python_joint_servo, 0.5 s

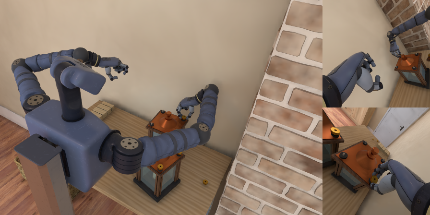R joints 81 31 -72 49 115 -91 -84, 624 -199 1075, -1 4 -100, -23 97 4, 20, tips 15 29 124, 24 64 125, 6 63 125, -10 40 66, -22 39 59. L joints 98 66 -73 128 83 -46 27, 480 117 1281, 33 -34 -88, -62 63 -47, 18, tips 17 -24 106, 17 -70 108, 6 -44 74, -10 -40 66, -21 -39 60. Torso joints 783. Base. Camera -450 -606 1994, 71 36 -61, 51 -86 7
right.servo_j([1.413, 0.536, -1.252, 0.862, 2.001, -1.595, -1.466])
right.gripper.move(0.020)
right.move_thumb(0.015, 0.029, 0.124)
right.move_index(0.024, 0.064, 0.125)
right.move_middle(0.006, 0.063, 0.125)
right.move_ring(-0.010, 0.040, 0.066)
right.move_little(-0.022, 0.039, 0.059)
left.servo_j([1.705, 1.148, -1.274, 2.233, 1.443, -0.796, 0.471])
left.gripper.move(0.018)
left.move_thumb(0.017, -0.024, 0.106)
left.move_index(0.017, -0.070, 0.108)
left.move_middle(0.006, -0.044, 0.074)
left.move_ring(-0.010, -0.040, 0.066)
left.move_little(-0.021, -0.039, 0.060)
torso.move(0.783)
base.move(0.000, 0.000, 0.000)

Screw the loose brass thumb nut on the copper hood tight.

right.servo_j([1.417, 0.856, -1.389, 1.487, 1.695, -0.964, -0.370])
right.gripper.move(0.002)
right.move_thumb(0.018, 0.056, 0.114)
right.move_index(0.021, 0.049, 0.120)
right.move_middle(0.006, 0.052, 0.120)
right.move_ring(-0.010, 0.040, 0.060)
right.move_little(-0.021, 0.040, 0.055)
left.servo_j([1.709, 1.149, -1.271, 2.230, 1.451, -0.800, 0.468])
left.move_thumb(0.017, -0.023, 0.106)
left.move_index(0.017, -0.071, 0.108)
left.move_middle(0.007, -0.043, 0.074)
left.move_little(-0.021, -0.039, 0.059)
torso.move(0.780)
